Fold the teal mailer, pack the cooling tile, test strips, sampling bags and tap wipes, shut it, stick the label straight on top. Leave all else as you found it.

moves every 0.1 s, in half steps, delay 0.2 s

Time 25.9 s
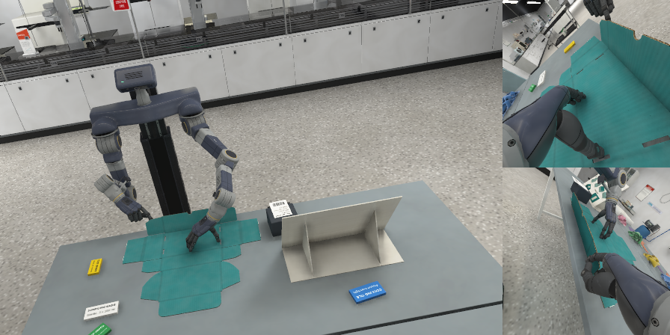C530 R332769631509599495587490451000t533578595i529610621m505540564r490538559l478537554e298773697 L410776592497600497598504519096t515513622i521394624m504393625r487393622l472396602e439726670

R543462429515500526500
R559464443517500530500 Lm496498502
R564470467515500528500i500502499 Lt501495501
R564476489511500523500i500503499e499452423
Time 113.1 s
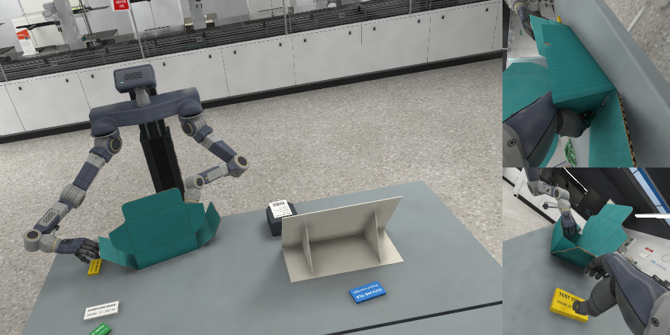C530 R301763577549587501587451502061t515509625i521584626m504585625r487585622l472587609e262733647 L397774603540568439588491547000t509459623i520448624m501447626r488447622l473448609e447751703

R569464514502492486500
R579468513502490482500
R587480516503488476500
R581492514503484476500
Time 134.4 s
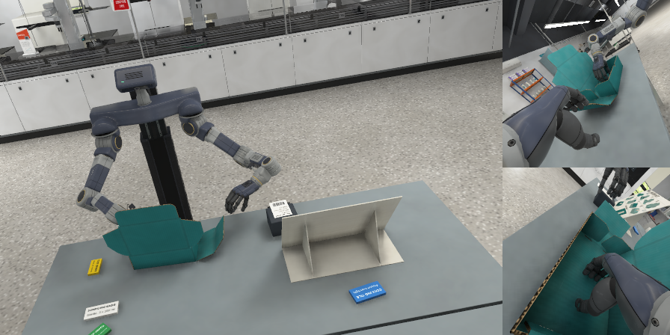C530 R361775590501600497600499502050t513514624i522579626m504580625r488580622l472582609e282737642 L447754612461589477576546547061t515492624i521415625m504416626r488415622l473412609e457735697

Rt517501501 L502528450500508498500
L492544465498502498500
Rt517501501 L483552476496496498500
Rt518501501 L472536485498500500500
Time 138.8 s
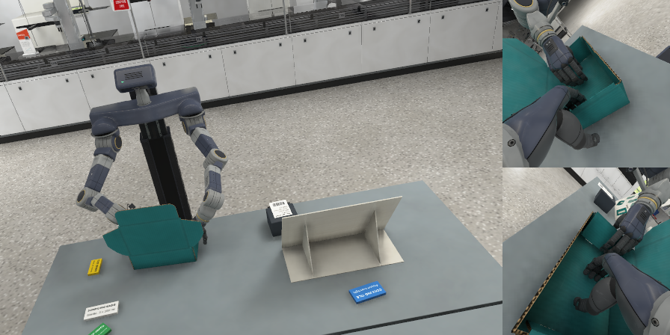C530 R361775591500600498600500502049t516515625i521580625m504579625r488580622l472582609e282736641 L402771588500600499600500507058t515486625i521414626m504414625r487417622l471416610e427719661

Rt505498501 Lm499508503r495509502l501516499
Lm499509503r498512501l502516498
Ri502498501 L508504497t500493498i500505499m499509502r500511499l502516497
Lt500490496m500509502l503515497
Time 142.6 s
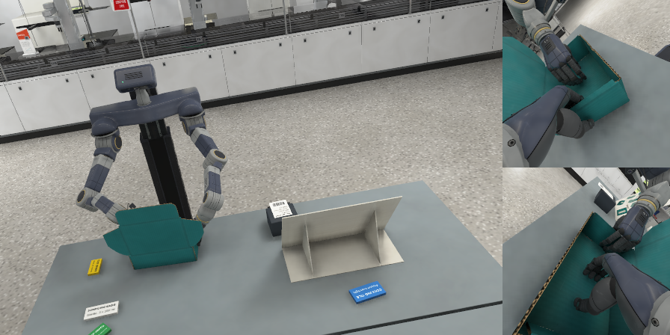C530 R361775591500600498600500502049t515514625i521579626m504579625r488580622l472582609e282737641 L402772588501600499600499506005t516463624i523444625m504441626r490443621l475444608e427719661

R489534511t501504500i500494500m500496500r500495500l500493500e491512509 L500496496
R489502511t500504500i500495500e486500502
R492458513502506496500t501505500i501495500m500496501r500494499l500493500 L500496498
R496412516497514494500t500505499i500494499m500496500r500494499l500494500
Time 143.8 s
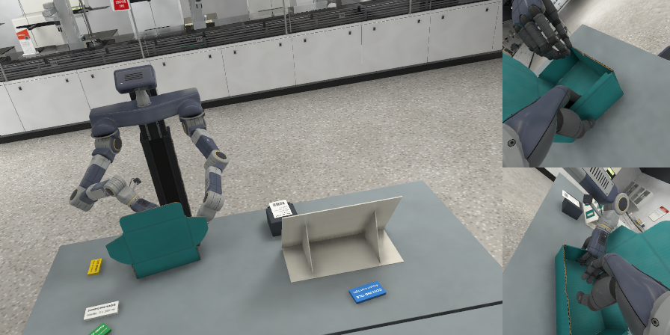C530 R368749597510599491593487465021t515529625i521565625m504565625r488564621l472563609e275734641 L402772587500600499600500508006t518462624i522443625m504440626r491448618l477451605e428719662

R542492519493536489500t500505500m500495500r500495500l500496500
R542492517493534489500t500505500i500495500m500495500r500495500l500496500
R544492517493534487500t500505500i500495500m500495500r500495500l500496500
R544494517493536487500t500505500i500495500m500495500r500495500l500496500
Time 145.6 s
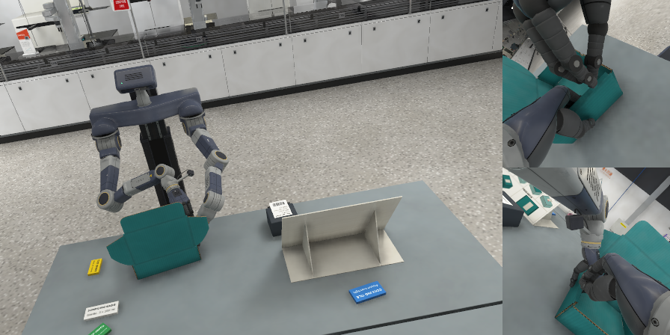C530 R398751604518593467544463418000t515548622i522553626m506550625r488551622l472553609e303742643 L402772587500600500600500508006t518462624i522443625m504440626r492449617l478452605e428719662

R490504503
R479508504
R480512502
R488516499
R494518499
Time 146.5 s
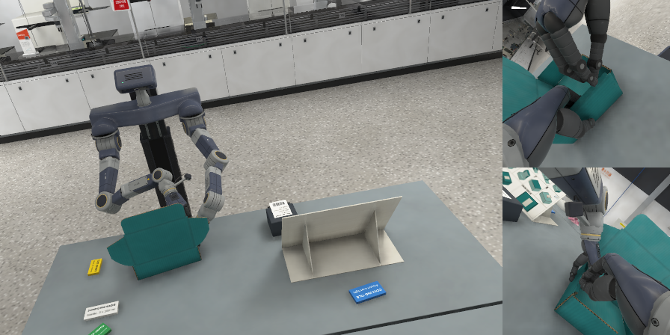C530 R395755603519592466544461419000t515549622i522554626m506550625r488551622l472553609e299746646 L402772587500600500600500508006t518462624i522443625m504440626r492449617l478452605e427719661

R496560500 L498506502
R498562500
hold
R498558498
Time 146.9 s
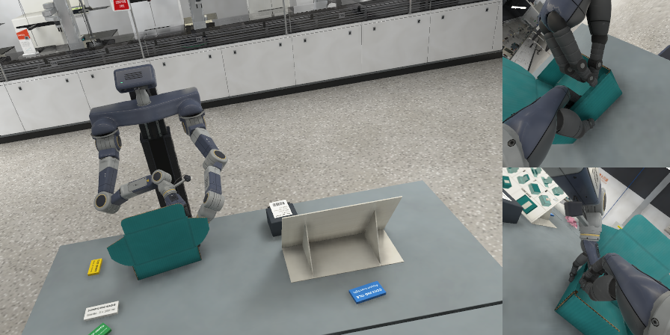C530 R394756604522590463543457420000t516549622i522555626m506550625r488551622l472553609e297747647 L402772587500600499600500508006t517462624i522442625m504440626r492449617l478452605e427719661

hold
hold
Rt505532479i497476488 Lt501483494i499513495r500503498
Rt502515491i499490495m498500498r499511502l498510503 Lt500494498i500504498r500501499l500501500
Rt500480503i500517501m498524503r499524503l497525503 L498504500500500502500t500501500i500499500m500499500r500499500l500499500
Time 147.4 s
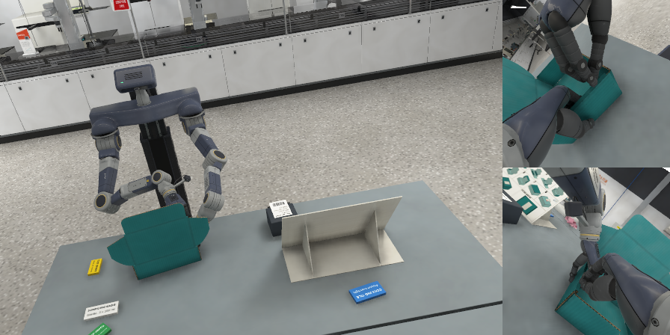C530 R394756604522590463543457421000t516549622i522555626m506550625r488551622l472553609e297747647 L402772587501600499600500508006t517462624i522442626m504440626r492448617l478452605e427719661

R498552498t500458504i501531501m500539501r500535501l500536499 Lt500502500i500498500m500498500r500498500l500498500
R498526496t500452503i501534501m499533501r500532498l502529496 Lt500502500i500497500m500496500r501496501l500497500
R497490494t501456499i500535500l502516496 L500504498t500503500i500495500m500495500r501495501l500495501
R485448504t501456496i498525495m499515498r500512498l502508497e502472480 Lt499512499i500488499m500490499r500484503l499487503
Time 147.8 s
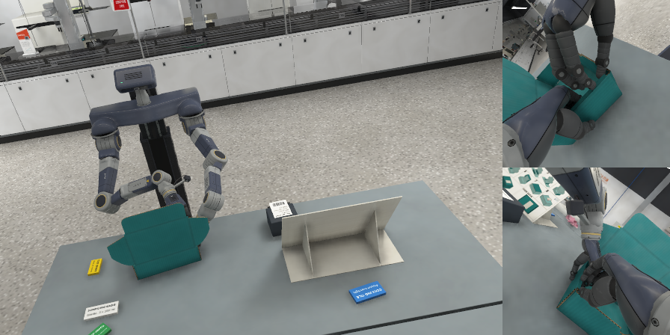C530 R394758604520592465543460419037t515529625i523581627m505581627r487584624l471588610e298747647 L402773587500600499600500508012t517466624i522440626m504438626r492447618l478450605e427720661

R462420514t500466493i498509498m499515498r500510498e486470478 L497498508t498521499i500478499m500483499r499480503l498478504
R430438526502492504500t500483495i499498500m500507499r500504499e455488493 L499478508t499525500i499475499m500481499r498472503l497470504
R407472535505484507500t502485496i500493502m500501500r501500500e424510513 L502460504t499526500i499477500m500479500r499470502l494469499
R397488538509482507500t504481495i500495501m500498500r500499501e412516526 L504436498t500521500i499477499m500480500r498480501l492469492e507464493
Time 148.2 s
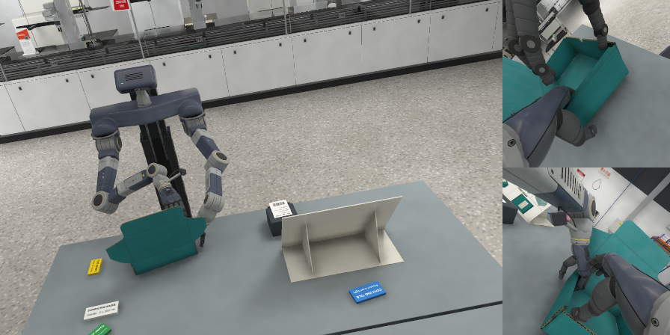C530 R386746605518593467546462419081t514502624i521600624m504597625r487596621l472596607e293743644 L401771588499600499600501507051t515485624i522418625m504421625r491425621l480426610e429720662

R394492542511482509500t501471494m500498500e414514532 L506414499i499483499r497486499l493478491e509452491
R392494546511480511500t496461494r500499500e413512540 L511400505i500490499r498494499l493485492
R396492546511480509500t496460494e416510544 L514402514i500500501l493494496
R408490531507484507500t497501500e428504544 L511436542507488505500i500506501r499499500l498504503
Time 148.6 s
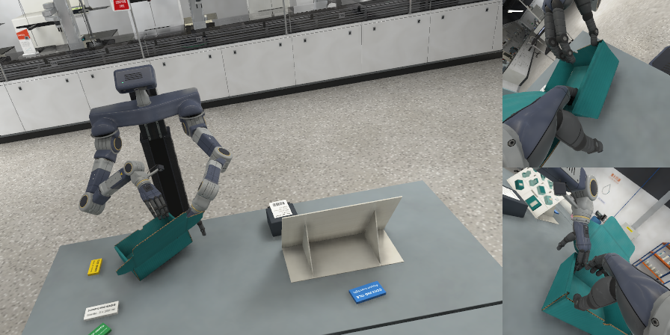C530 R363743612518595474558468425088t518492622i521595625m504595625r487595622l473596607e274747652 L401754588502600496600499507094t515506624i521393624m504401625r488401622l473393600e434714663

R416492526507484507500t498514504 L525474563504480504500i500507502l500507504
R417492524507484507500t499515504 L535490577502478504500l500507504
R408490527507484507500t500509502 L540490585500476504500i500502500
R400490530507484507500 L540490591500474504500l500499500
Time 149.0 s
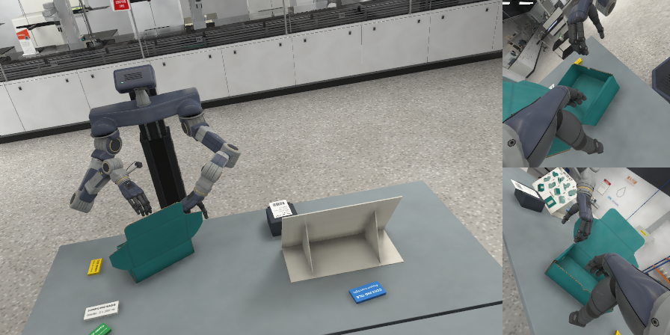C530 R344741619516597480568474431084t515495623i521595625m504594625r488595622l473596607e259748663 L406745600499600499598501519091t515506624i521399625m504401625r487400622l472401605e446719673

R398490530507482507500 L539488593500472504500e552542589
R396490530507482507500 L539488593500472504500
R396488530507482509500 L539490593502474502500
R398488530507482509500e462486550 L542490592502474502500
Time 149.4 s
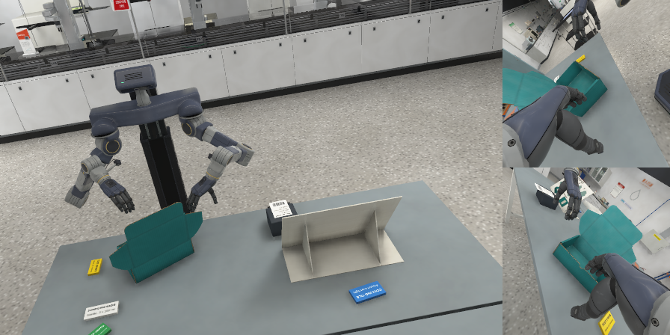C530 R321739625514598486577481439080t515499624i521595625m504594625r488595622l473596607e249749677 L415742620497600496592504539090t515506624i521401625m504401625r487400622l472401605e458730694

R398490528507482507500e466486548 L542488592500472504500
R398490530507482507500e473486543 L542488592500472504500
R396490530507482507500e473482537 L540488591500474502500
R417492524505486505500 L540490591502474502500
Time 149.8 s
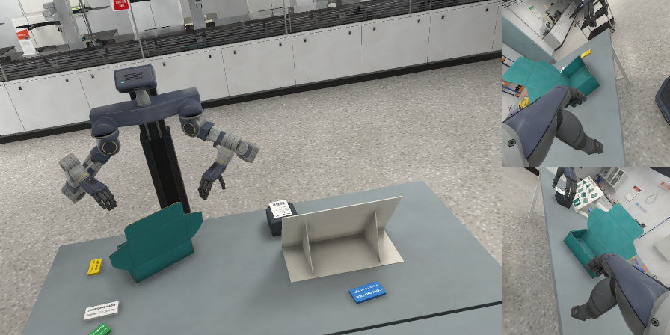C530 R299737632510599493586488450080t515499624i521595625m504594625r488595622l473596607e242747688 L425740640495600495581507558090t515506624i521401625m504401625r487400622l472400605e462738714

R458494513504492502500 L542488592502474502500e495514592
L542488592500474504500e494502604
L542490592500474504500e483506597
L533492574500480502500
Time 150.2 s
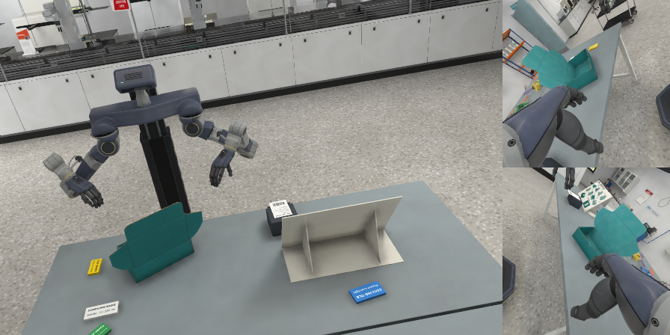C530 R288736636508600496589490456080t515499624i521595625m504594625r488595622l473596607e239745692 L434737660495600493567509574090t515506624i521401625m504401625r487400622l472400605e460742735

L516494536502490500500
L503498508
hold
L500500500500500500500
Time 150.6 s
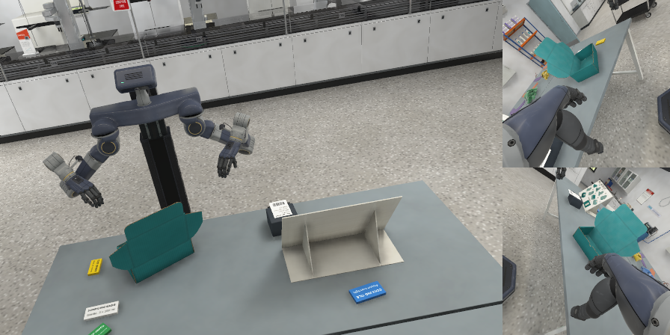C530 R288736636508600496589491455080t515499624i521595625m504594625r488595622l473596607e239745692 L438736670494600493559509580090t515506624i521401625m504401625r487400622l472400605e457743744

E506499
E528496
E559490
E592485
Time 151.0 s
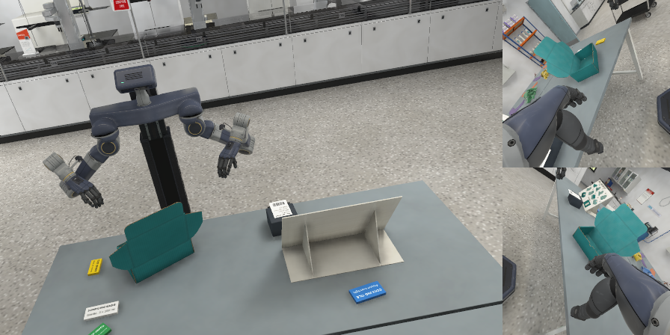C530 R288736636508600496589491456080t515499624i521595625m504594625r488595622l473596607e239745692 L438736670494600493559509580090t515506624i521401625m504401625r487400622l472400605e457743744

E616481
R499500502 E627480
E622480
E601484
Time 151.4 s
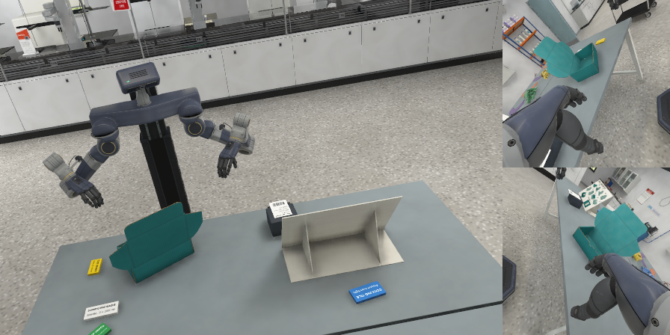C530 R288736635508600496589491456080t515499624i521595625m504594625r488595622l473596607e239745692 L438736670494600493559509580090t515506624i521401625m504401625r487400622l472400605e457743744

E568489
hold
hold
hold
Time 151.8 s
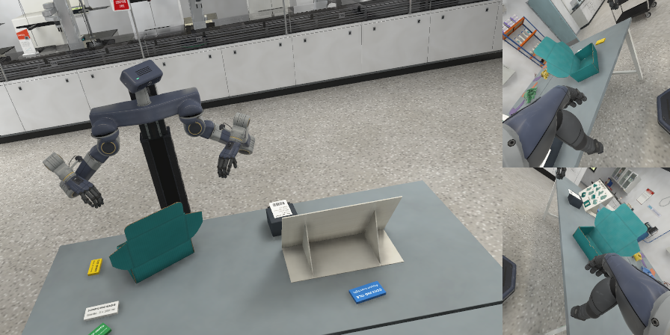C530 R288736635508600496589491455080t515499624i521595625m504594625r488595622l473596607e239745692 L438736670494600493559509580090t515506624i521401625m504401625r487400622l472400605e457743744

hold
hold
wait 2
B500502499
B499506496
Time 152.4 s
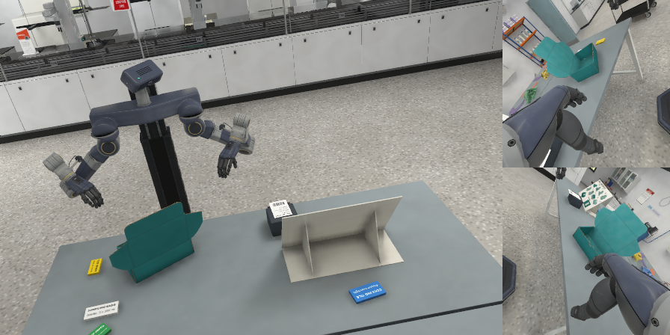C530 R288736635508600496589491455080t515499624i521595625m504594625r488595622l473596607e239745692 L438736670494600493559509580090t515506624i521401625m504401625r487400622l472400605e457743744

B498512493
B497518490
B497524487
B496529483
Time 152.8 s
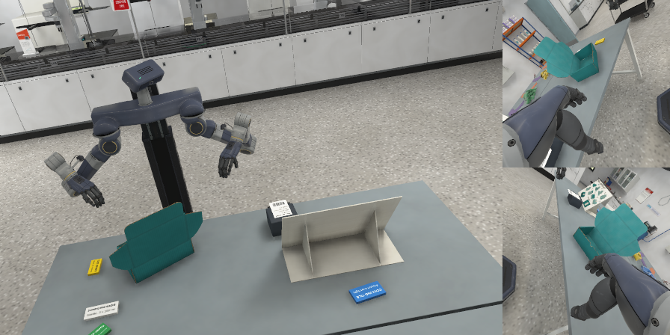C530 R290736638508600496588491454080t515499624i521595625m504594625r488595622l473596607e243745696 L441736670494600493561509579090t515506624i521401625m504401625r487400622l472400605e462743744

B495535480
B494540477
B494545474
B494549472
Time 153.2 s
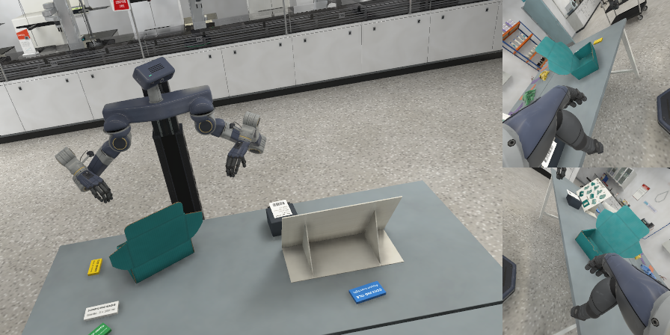C530 R299736647508600495585491448080t515499624i521595625m504594625r488595622l473596607e255745707 L451736669494600494566509575090t515506624i521401625m504401625r487400622l472400605e477743742

B493553470
B492557467
B492560465
B492563464
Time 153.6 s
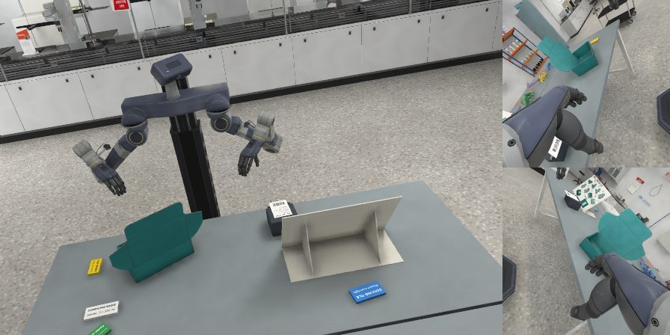C530 R313736660507600495580491441080t515499624i521595625m504594625r488595622l473596607e275745724 L467736667493600494572509568090t515506624i521401625m504401625r487400622l472400605e499743737

B492566462
B492568461
B492569460
B492570460
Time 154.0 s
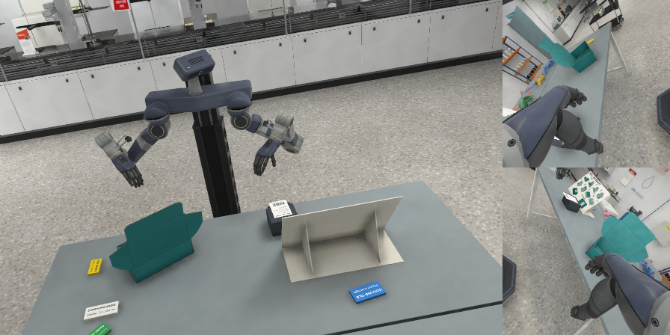C530 R333736673507600494572491432080t515499624i521595625m504594625r488595622l473596607e302745741 L487736663493600495580509559090t515506624i521401625m504401625r487400622l472400605e526743728

B491571459
B491571459
B492570460
B492569461
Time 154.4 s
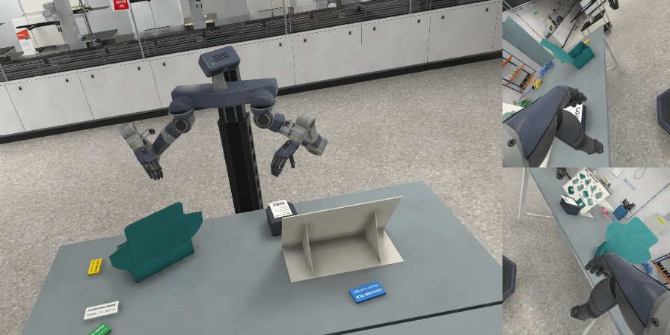C530 R355736686506600493563491423080t515499624i521595625m504594625r488595622l473596607e334745757 L507736655492600496587509549090t515506624i521401625m504401625r487400622l472400605e554743715

B492568461
B492566462
B492563464
B492560465
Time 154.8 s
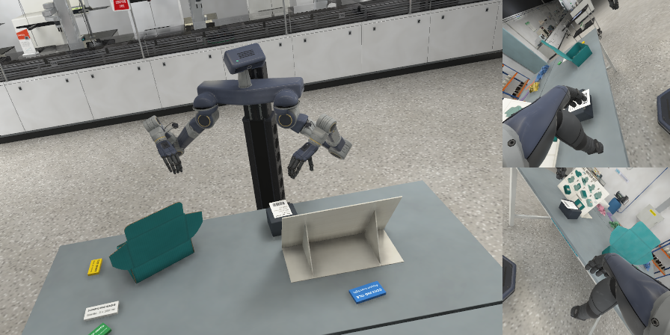C530 R378736694505600492553491416080t515499624i521595625m504594625r488595622l473596607e366745767 L525736645492600497592509538090t515506624i521401625m504401625r487400622l472400605e579743699

B493556467
B493553470
B493549472
B494544474
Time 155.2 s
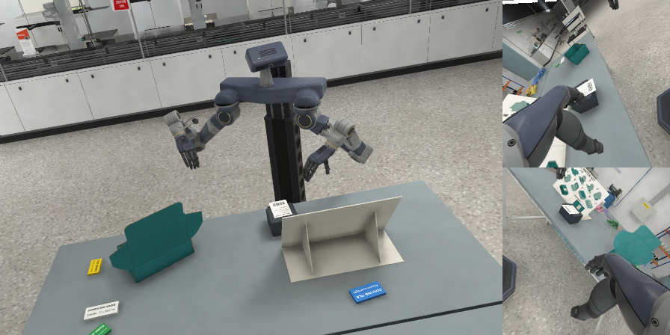C530 R398736699504600492544491411080t515499624i521595625m504594625r488595622l473596607e393745773 L539736636491600498596509528090t515506624i521401625m504401625r487400622l472400605e599743684

B495539477
B495534481
B496529484
B497523486
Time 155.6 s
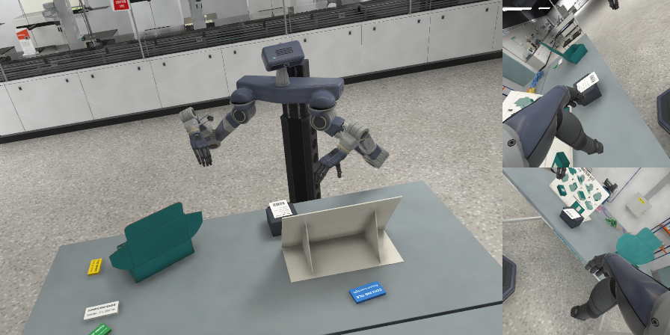C530 R413736701503600492538491408080t515499624i521595625m504594625r488595622l473596607e413745776 L549736628491600499597509521090t515506624i521401625m504401625r487400622l472400605e612743672

B497518489
B498512493
B499506497
B499502499
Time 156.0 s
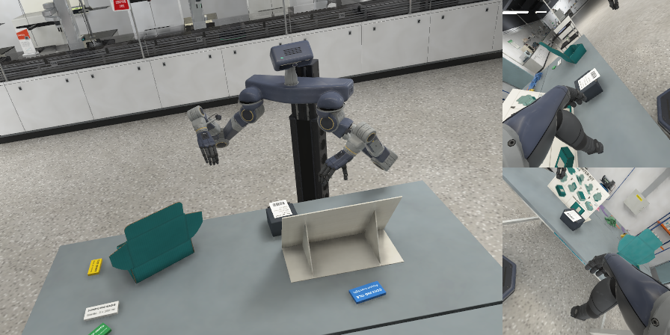C530 R420736702503600492534491407080t515499624i521595625m504594625r488595622l473596607e422745777 L553736624491600499598509518090t515506624i521401625m504401625r487400622l472400605e617743665

B495503497
B490507493
B486511489
B481515486
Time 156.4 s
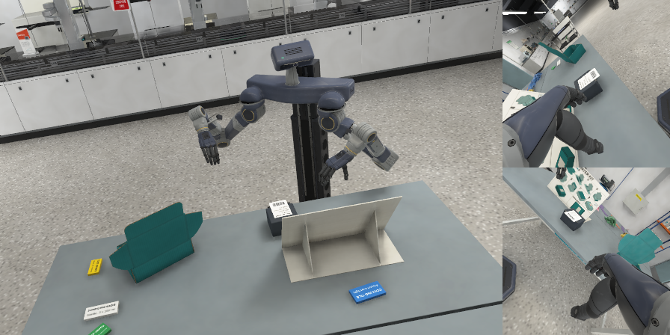C530 R421736704504600492533491406080t515499624i521595625m504594625r488595622l473596607e426745779 L553736625491600499598509516090t515506624i521401625m504401625r487400622l472400605e619743666

B476519483
B472522480
B469525477
B465528475
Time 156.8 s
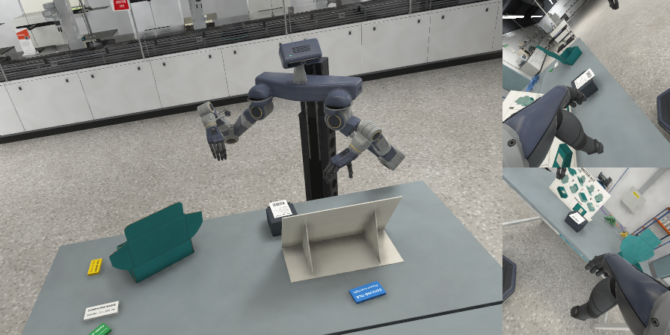C530 R432736715503600491528491405080t515499624i521595625m504594625r488595622l473596607e440745789 L560736628491600499599509511090t515506624i521401625m504401625r487400622l472400605e627743666

B461532472
B458534469
B455536467
B453539465
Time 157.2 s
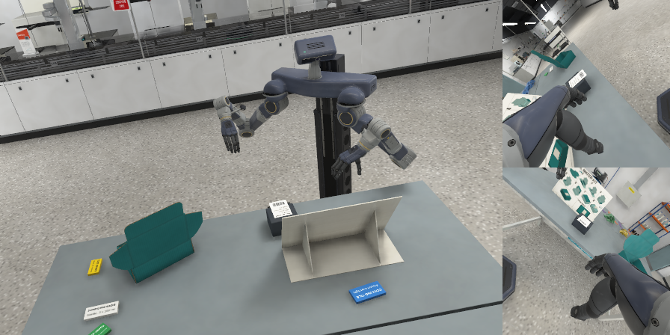C530 R451736731502600491520491402080t515499624i521595625m504594625r488595622l473596607e466745804 L571736634491600500600509503090t515506624i521401625m504401625r487400622l472400605e641743665

B451541464
B449542462
B447543461
B446545460
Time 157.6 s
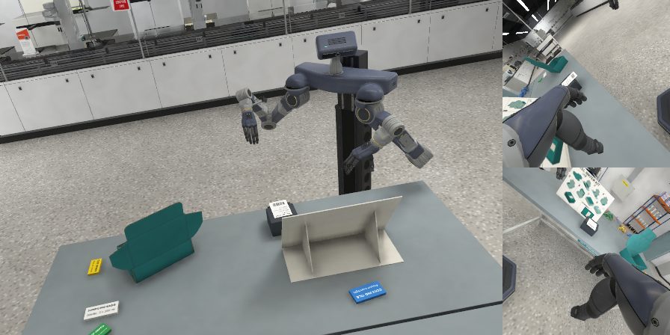C530 R478736749501600491509491401080t515499624i521595625m504594625r488595622l473596607e501745820 L586736639491600501599509491090t515506624i521401625m504401625r487400622l472400605e659743662

B445545460
B445545459
B445545459
B446545460
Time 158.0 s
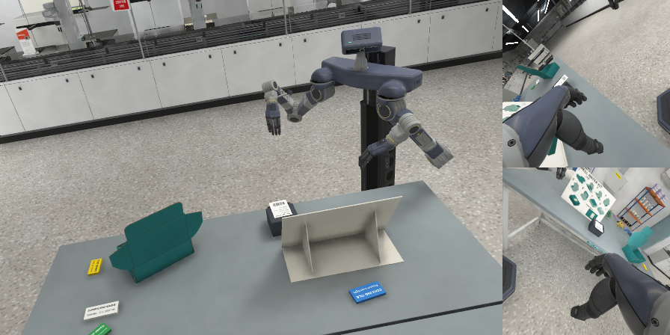C530 R510736766500600491496491400080t515499624i521595625m504594625r488595622l473596607e541745833 L604736643491600502597509479090t515506624i521401625m504401625r487400622l472400605e679743656

B447545461
B448544461
B449542462
B451540464
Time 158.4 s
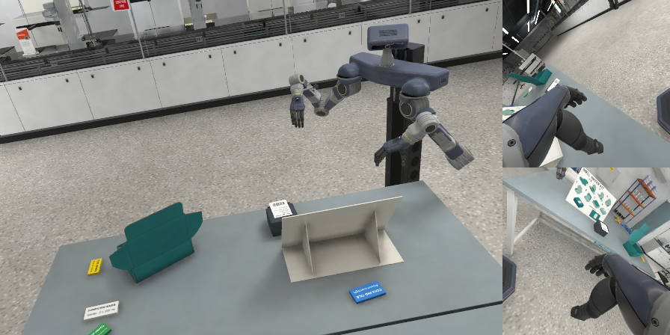C530 R543736777499600491484491402080t515499624i521595625m504594625r488595622l473596607e583745840 L621736644492600503594509467090t515506624i521401625m504401625r487400622l472400605e697743648

B453538466
B456535468
B459533470
B462530472
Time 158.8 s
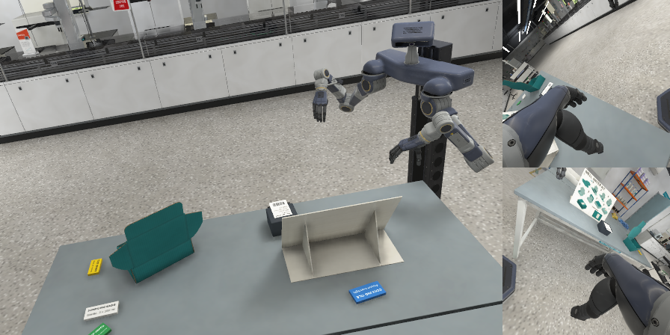C530 R574736785497600491473491404080t515499624i521595625m504594625r488595622l473596607e619745843 L636736643492600504590509457090t515506624i521401625m504401625r487400622l472400605e713743639

B466527475
B470524478
B474521481
B478518484
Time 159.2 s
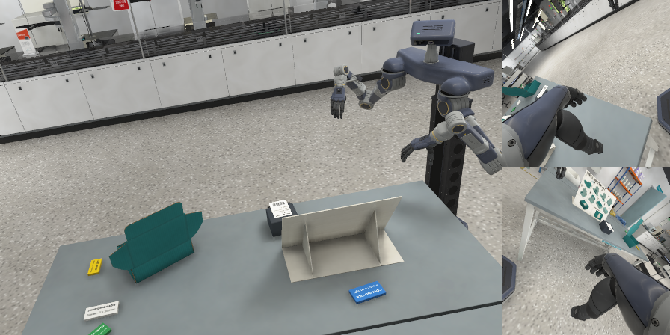C530 R596736788497600491466491406080t515499624i521595625m504594625r488595622l473596607e646745842 L647736642492600505586509450090t515506624i521401625m504401625r487400622l472400605e723743632

B482514487
B486510491
B491507494
hold
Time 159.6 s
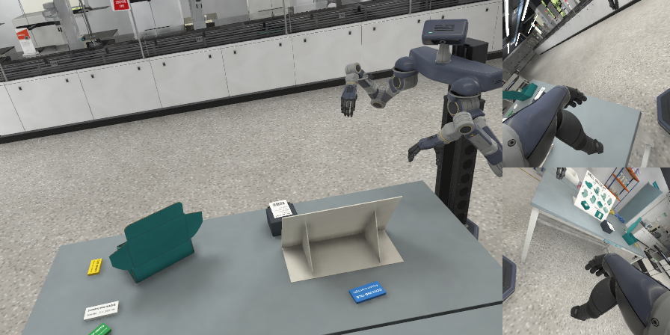C530 R608736788496600492462491408080t515499624i521595625m504594625r488595622l473596607e661745841 L653736641492600505584509446090t515506624i521401625m504401625r487400622l472400605e728743627

B499503498
B498507496
B496514491
B494521488
